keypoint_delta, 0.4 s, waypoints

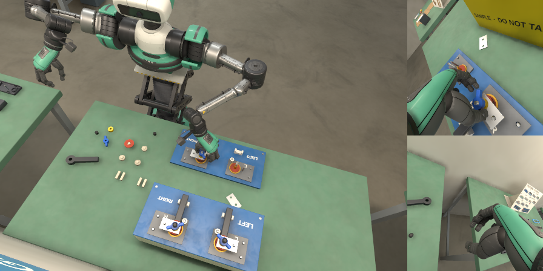R -530 729 678, -1 100 -1, -71 -1 -70, 29, tips 15 25 125, 24 69 126, 6 68 125, -10 40 66, -21 39 60. L 78 919 469, -10 99 7, -85 -12 51, 48, tips 19 -16 125, 24 -79 125, 7 -79 125, -10 -40 66, -21 -39 59. Base. Camera 990, 7 85 52, 100 -8 0

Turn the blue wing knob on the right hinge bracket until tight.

R500499500501501501501501501t500500500i500500500m500499500r500500500l499501499 L540500490496499502504501498t495503499i500499500m500500500r500500500l500500500 B500500500
